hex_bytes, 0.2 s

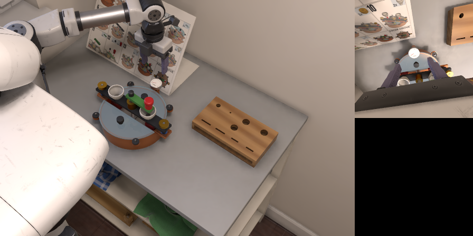R -68 939 932, 0 100 0, 81 0 -58, 70. Base. Camera 1949, 0 80 61, 100 -1 0

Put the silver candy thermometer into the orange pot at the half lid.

71B82B63A7F381F80146F800800800
